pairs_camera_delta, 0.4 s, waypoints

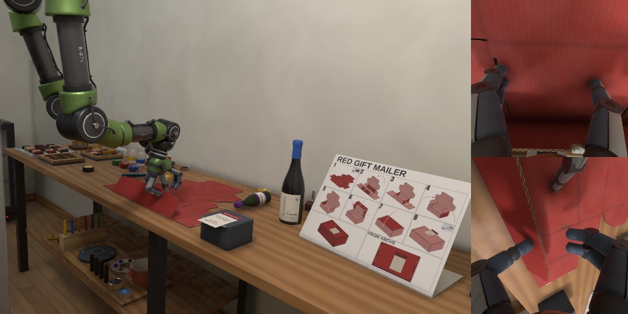R -251 132 1357, 20 87 44, 73 -44 53, 45, tips 0 -32 129, 12 31 131, -12 31 131. L -321 148 1501, -6 98 20, 68 18 -71, 126, tips 0 75 146, 12 -73 147, -12 -74 147. Base. Camera 463, 7 -98 -19

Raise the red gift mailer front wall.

R: position x=+1 y=-3 z=+0 rotation rx=+1.2 ry=+0.3 rz=-1.3 grip=-4 thumb thumb_x=+0 thumb_y=+4 thumb_z=-1 index index_x=+0 index_y=+0 index_z=+0 middle middle_x=+0 middle_y=+0 middle_z=+0 | L: position x=-7 y=+11 z=-2 rotation rx=-0.6 ry=+0.0 rz=+0.4 grip=-10 thumb thumb_x=+0 thumb_y=-10 thumb_z=+4 index index_x=+0 index_y=+6 index_z=+2 middle middle_x=+0 middle_y=+13 middle_z=+5 | base forward=+0 left=+0 turn_left=+0.0
